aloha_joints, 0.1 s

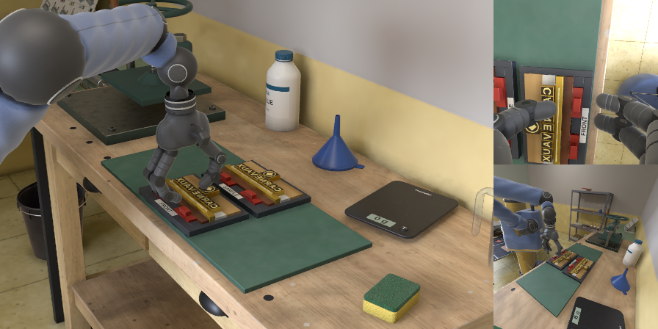R joints 19 133 -9 126 -72 37 -28, 435 -594 969, 5 -3 -100, -86 50 -6, 51, tips 0 -37 163, 15 36 165, -15 36 165. Torso joints 399. Base. Camera -680 -1281 1626, 81 41 -42, 45 -89 1
[0.328, 2.326, -0.164, 2.201, -1.252, 0.639, -0.484, 0.33, 0.000, -0.037, 0.163, 0.015, 0.036, 0.165, -0.015, 0.036, 0.165, 0.399, 0.000, 0.000, 0.000]

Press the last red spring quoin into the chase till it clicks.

[0.336, 2.393, -0.187, 2.102, -1.311, 0.749, -0.625, 0.36, 0.000, -0.039, 0.164, 0.015, 0.038, 0.166, -0.015, 0.038, 0.166, 0.399, 0.000, 0.000, 0.000]
